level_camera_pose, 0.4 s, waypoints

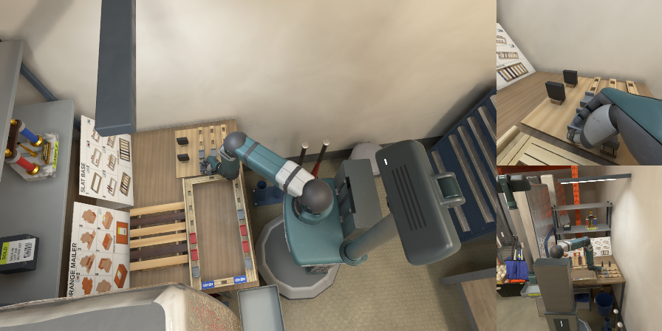R -289 1594 688, -65 75 -14, -15 5 99, 6, tips 15 32 124, 16 61 126, 7 44 75. Base. Camera 1640, -3 91 40, 100 3 0
R428899422435575486485505599006t500500500i500500500m500500500 B500500500

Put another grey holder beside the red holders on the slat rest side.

R428900422435575487485505599001t500505500i500494500
